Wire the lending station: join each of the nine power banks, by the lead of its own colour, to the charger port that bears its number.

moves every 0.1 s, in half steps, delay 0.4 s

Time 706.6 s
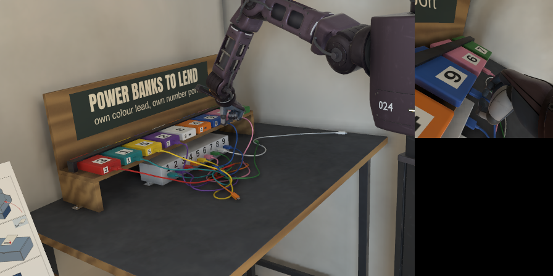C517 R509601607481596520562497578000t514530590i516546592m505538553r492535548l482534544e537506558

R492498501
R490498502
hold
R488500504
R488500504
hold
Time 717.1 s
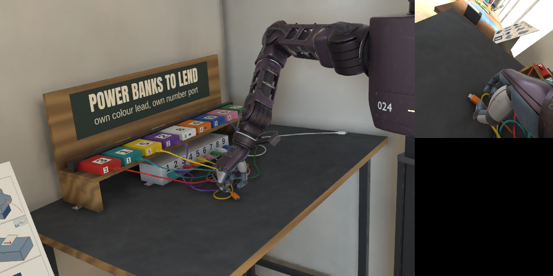C517 R508622514500600500415500447011t515523591i514556592m505536562r492533555l482533550e551534572

R498504502
hold
hold
R500500500502496500500
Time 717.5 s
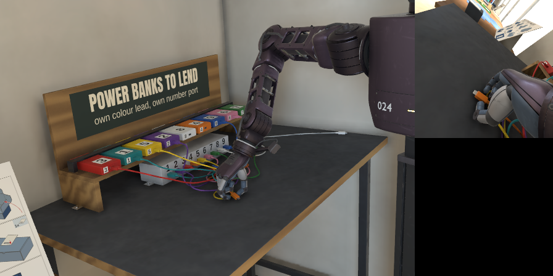C517 R508626514500600500415500447011t515523591i514556592m505536562r492533555l482533550e549536571

R500498500500490500500
R498498498500482500500
R497498496500478500500
R497500496500482500500
R500502498500488500500
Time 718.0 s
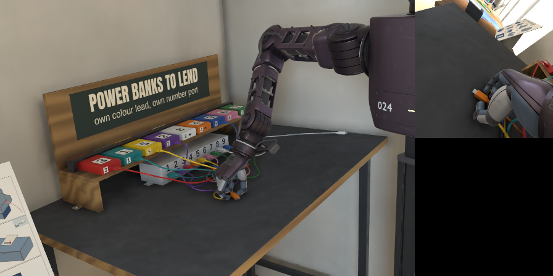C517 R508626515500600500416500445011t515523591i514556592m505536562r492533555l482533550e549535571

R500502498
hold
hold
Rt500505500i501495500
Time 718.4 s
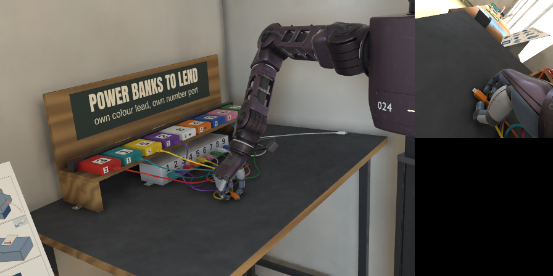C517 R507626514500600500424500435011t515523591i514556592m505536562r492533555l482533550e548534571

hold
hold
Ri500495501
hold
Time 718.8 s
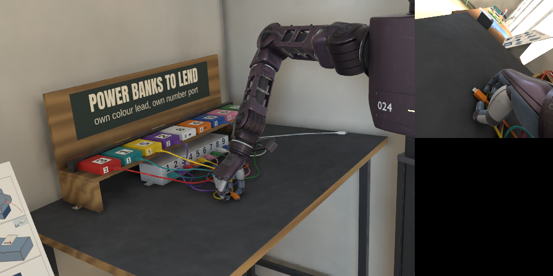C517 R507626514500600500425500434010t515523591i514555591m505536562r492533555l482533550e548534570

Rt500497500i500499500
Rt500501498i500498498m500500499r500500499l500500499
Rt501506496i501494496m500500498r500500498l500500498
Rt501509495i502492495m500500497r500500497l501500498
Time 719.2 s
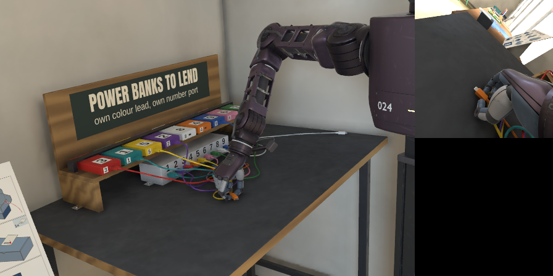C517 R507626514500600500425500434003t515527591i515550592m505536562r492533555l482533550e548534570

Rm500500497l501500498
Rt501509497i502492496m500500497r500500498l501500498
Ri501492497m500500497r500500498
Rr500500498l500500498
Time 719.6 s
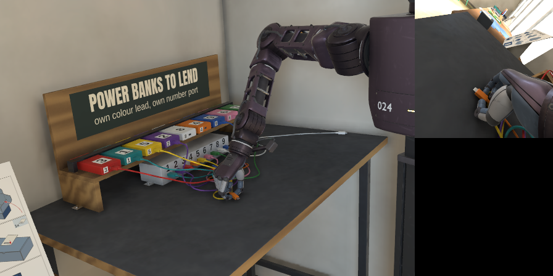C517 R507626515500600500425500434002t515528589i516548590m505536560r492533554l482533549e548534570

Ri500491496m500500497r500500498l500500498
hold
Rm500500498r500500498l500500498
hold
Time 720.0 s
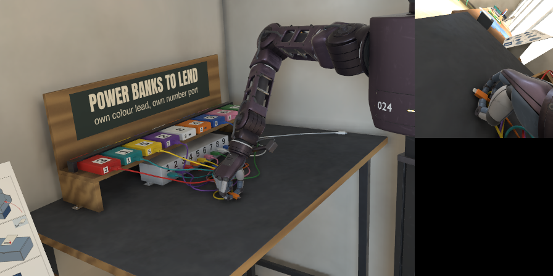C517 R507626514500600500425500434001t514528589i516548591m505536557r492533551l483533546e548534570

R502498498m500501498r500501498l500501498
R503490495500502500500
R506480489500506500500
R515472479500512500500
R524470472500514500500m500501500r499501499l500501500
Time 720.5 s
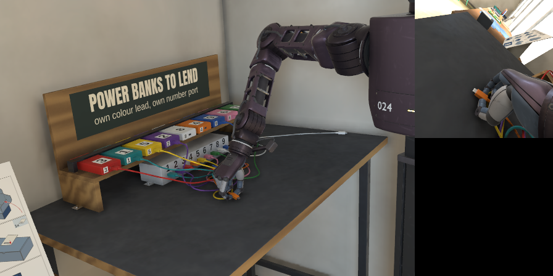C517 R507626514500600500425500434001t514528590i515548591m505536554r492533549l482533544e548534570

R529470479502504500500
R531472491502490500500
R535476503500476500500
R538478508500468500500
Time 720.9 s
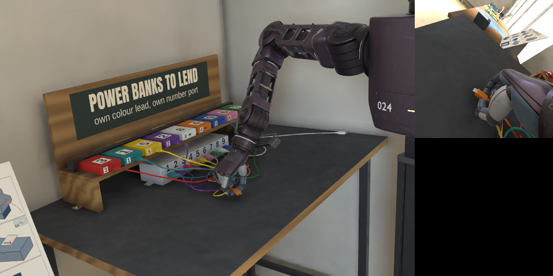C517 R510621511500600499420500439001t514528590i515547591m505537553r492534548l482534543e550533571

R538478510500464500500i502491495r500501499
R536478513500462500500
R538480521500462500500
R539484528500464500500
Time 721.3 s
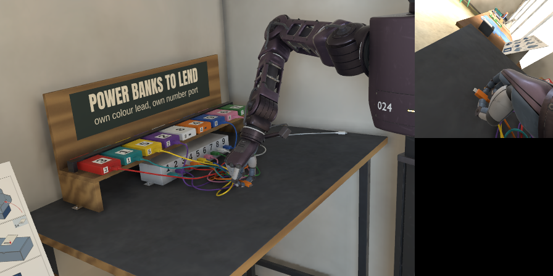C517 R517615511500600500430500429002t514528590i515547591m505538553r491535547l482535543e555527573

R542488538500464498500
R543490546500464498500
R544492550500464500500
R544494552500464500500
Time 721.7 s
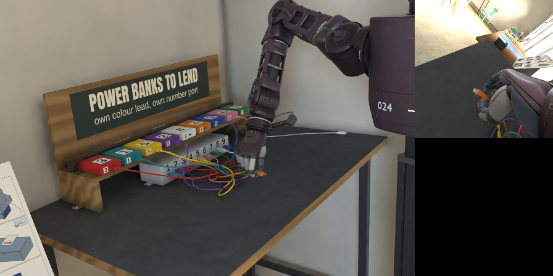C517 R525611516499600500452500412002t514528590i517547591m505538553r491536547l482535543e557515571

R545494554500466498500
R543494554502466498500t503508497
R543494554502464500500
R543494554500464500500
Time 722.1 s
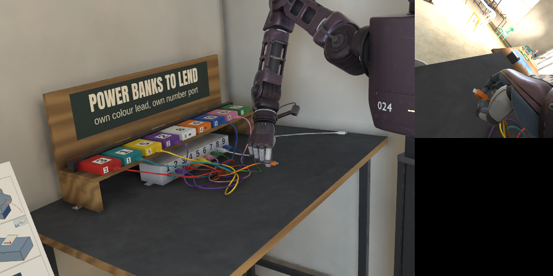C517 R535609527499600500477500403002t514528590i517547591m505538553r491536547l482535543e557505568

R542494552500466500500
R538494547502470500500
R528496534502478500500
R519496519500486498500
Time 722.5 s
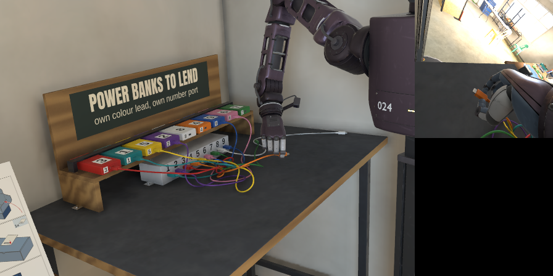C517 R544608539500600500503500400002t515528590i517547591m505538553r491536547l482535543e558501566

R509498509500492498500
hold
hold
hold
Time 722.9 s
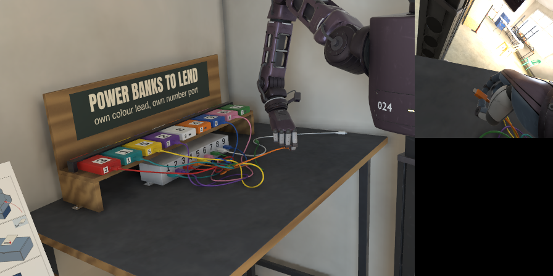C517 R550607547500600500520500402002t515528590i517547591m505538553r491536547l482535543e559499565

hold
hold
R499500496
hold
Rt503509496
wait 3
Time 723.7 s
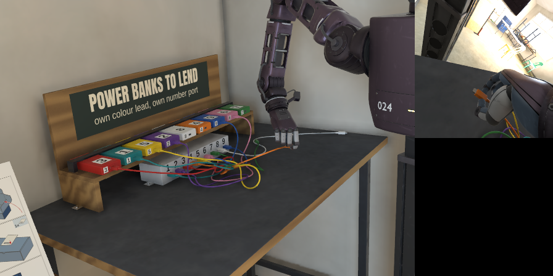C517 R550607547500600500521500402002t515528590i517547591m505538553r491536547l482535543e558499565

R509500507500498500500
R519500515500494500500
R524498523500492502500
R526498524502492502500
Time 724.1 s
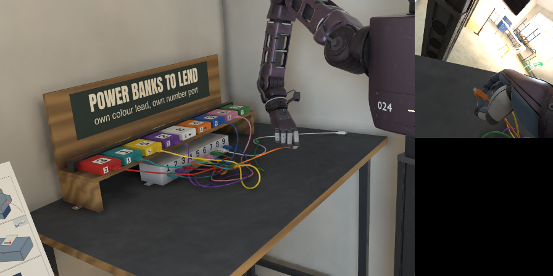C517 R550607547500600500521500402002t516528590i517547591m505538553r491536547l482535543e558499565

R528500524502492500500
R528500524500492500500
R528500526500492500500
R528498526502492500500
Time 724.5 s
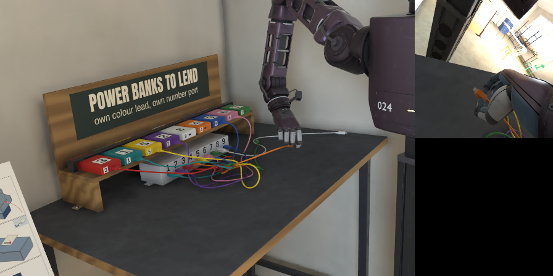C517 R554607551500600500525500403002t516528590i517547591m505538553r491536547l482535543e560499566

R526498522502492500500
R521498517500494500500
R511500508
hold
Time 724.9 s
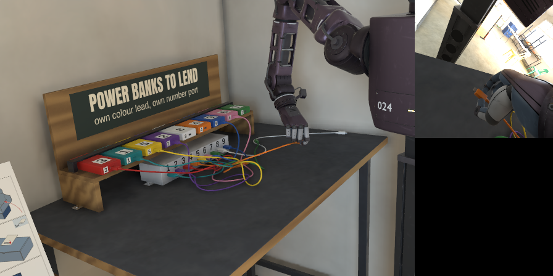C517 R560607557500600500531500405002t516528590i517547591m505538553r491536547l482535543e562499566

hold
R500498498
R502498500
R509498507500496500500
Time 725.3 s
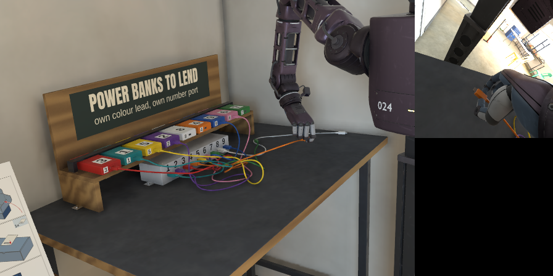C517 R564607560499600500534500406002t516528590i517547591m505538553r491536547l482535543e563500567

R516498514500490500500
R521498521500488500500
R524498525502488500500
R526498524502486500500
R524498523500486500500
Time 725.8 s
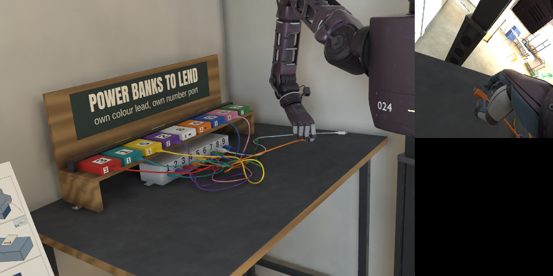C517 R565607561500600500536500407002t516528590i517547591m505538553r491536547l482535543e563500567

R521498521500488500500
R517498518500490500500
R511498508
R504498501
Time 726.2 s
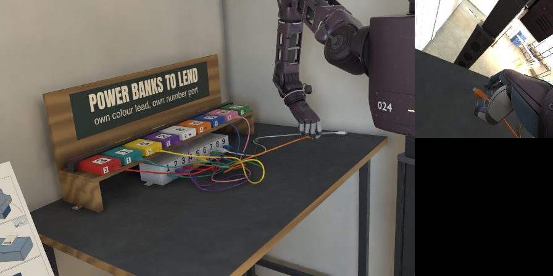C517 R570607567499600500545500411002t516528590i517547591m505538553r491536547l482535543e564500567

hold
hold
hold
R505498509500496500500
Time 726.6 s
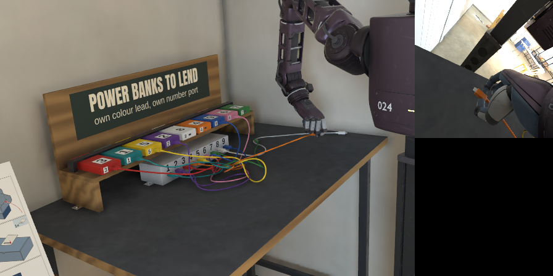C517 R573607570499600500550500413002t516528590i517547591m505538553r491536547l482535543e564501567

R512496524500492500500
R517494534502492500500
R518492536502490500500
R516490536500488500500
R509490533500484500500
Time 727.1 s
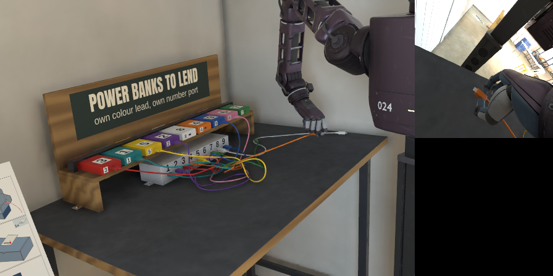C517 R574606572499600500551500414002t516528590i517547591m505538553r491536547l482535543e564501568

R491490520502478500500
R470486505502470500500
R457484495500466498500
R452484493500464500500
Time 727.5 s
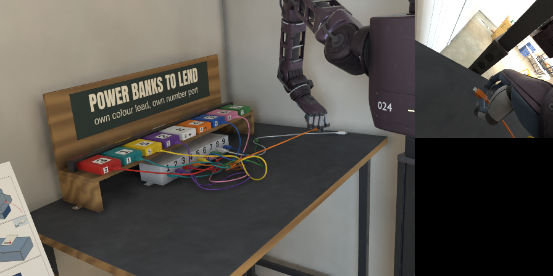C517 R577605580499600500558500419002t516528590i517547591m505538553r491536547l482535543e565502568

R452484493500462500500
R453484495500462500500
R452484493500462500500
R452484493500462500500
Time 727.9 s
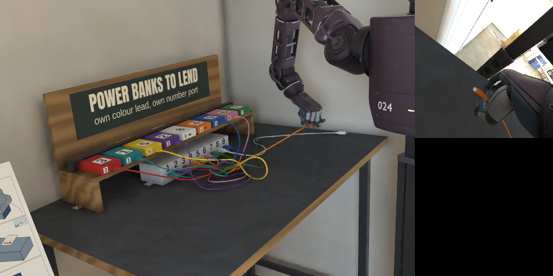C517 R571602582500600500575500434002t516528590i517547591m505538553r491536547l482535543e560499565

R452482493500464500500
R452482493500464502500
R452484493500462502500
R452484493500462500500
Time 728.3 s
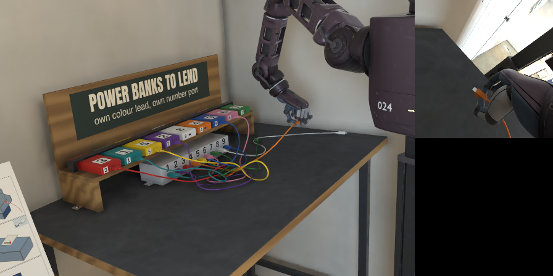C517 R561599581500600500590500457002t516528590i517547591m505538553r491536547l482535543e554496562

R452484493500462500500
R455484495500464500500
R455486495500464500500t502509497i500491494e491498495
R453490495500462500500
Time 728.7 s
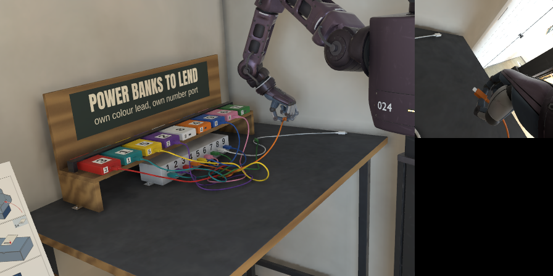C517 R551595580500600500599500484002t516528590i517547591m505538553r491536547l482535543e550494559

R453496495500462502500
R453502495500462502500
R453508495500462500500
R453512497500462500500
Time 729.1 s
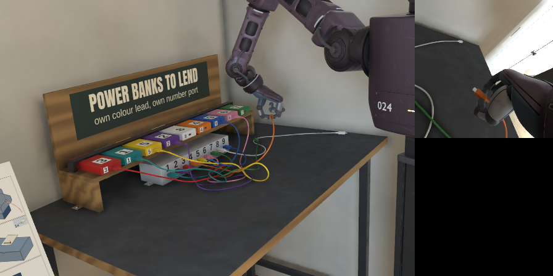C517 R541592579500600500599500511002t517528590i516547591m505538553r491536547l482535543e548493557

R453514499502464502500
R453516497502464502500
R453516497500462500500i502492496
R455514499500462500500
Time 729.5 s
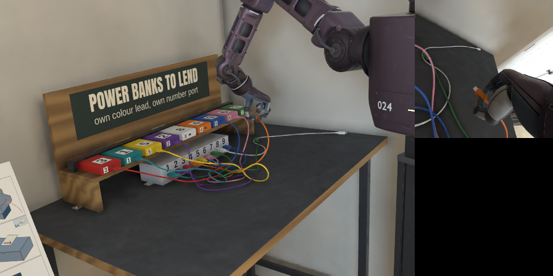C517 R530593579500600499592500539002t517527591i516547590m505538553r491536547l482535543e544495556

R457514498500464502500
R461514498500468502500i499491494
R469510497500476500500
R479504497500484500500
